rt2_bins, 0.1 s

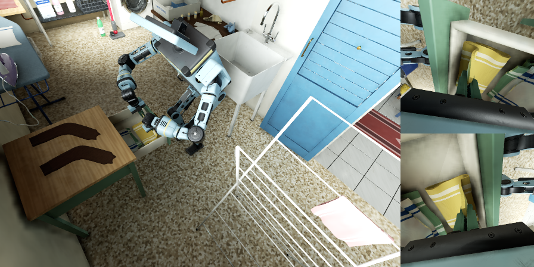R 431 -44 669, -23 25 -94, -97 0 24, 3. L 430 96 662, -21 -31 -93, 97 2 -23, 3. Base. Camera 783 899 1806, -43 -41 -81, -78 62 10

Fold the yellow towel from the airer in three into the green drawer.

0 132 128 122 128 134 128 255 132 128 122 128 133 128 255 128 128 128
